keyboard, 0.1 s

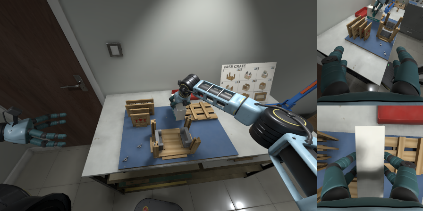R 121 496 489, -6 93 37, 98 0 17, 50, tips 18 -33 131, 19 33 131, -19 33 131, -19 -33 131. L -380 384 242, 76 50 42, 54 -12 -83, 112, tips 19 66 131, 19 -66 131, -19 -66 131, -19 66 131. Base. Camera 643, 0 72 69, 100 0 0

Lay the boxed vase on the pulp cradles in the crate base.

R> a1 r22 s5 q2 x15
